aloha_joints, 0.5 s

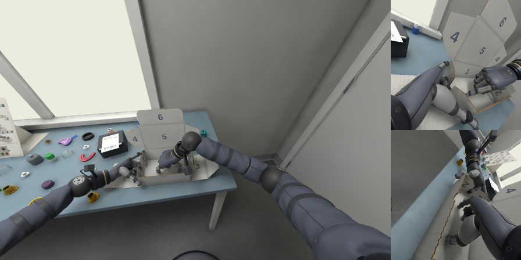R joints 52 16 -63 95 63 -70 -26, 477 72 16, 11 -2 -99, 3 100 -1, 51, tips 14 5 124, 14 99 124, 7 44 75, -10 40 66, -22 39 59. L joints 18 63 -42 102 136 -25 -8, 485 184 35, -8 -92 -38, -100 8 1, 96, tips 30 27 116, 26 -141 100, 6 -45 75, -10 -40 66, -17 -41 95. Torso joints 630. Base. Camera 129 -10 551, 76 -8 -65, -10 -99 0
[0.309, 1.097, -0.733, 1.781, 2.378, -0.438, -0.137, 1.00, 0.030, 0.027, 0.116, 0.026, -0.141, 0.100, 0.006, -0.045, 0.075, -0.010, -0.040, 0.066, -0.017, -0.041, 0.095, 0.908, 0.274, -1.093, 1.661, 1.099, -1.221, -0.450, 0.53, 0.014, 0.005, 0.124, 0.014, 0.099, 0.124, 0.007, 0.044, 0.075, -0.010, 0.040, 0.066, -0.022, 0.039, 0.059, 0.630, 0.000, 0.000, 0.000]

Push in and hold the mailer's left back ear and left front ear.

[0.314, 1.082, -0.746, 1.766, 2.378, -0.438, -0.124, 0.94, 0.034, 0.020, 0.119, 0.026, -0.139, 0.102, 0.006, -0.044, 0.075, -0.010, -0.040, 0.066, -0.021, -0.043, 0.097, 0.900, 0.267, -1.104, 1.630, 1.097, -1.212, -0.466, 0.23, 0.016, 0.024, 0.124, 0.016, 0.075, 0.126, 0.007, 0.044, 0.075, -0.010, 0.040, 0.066, -0.021, 0.039, 0.059, 0.629, 0.000, 0.000, 0.000]
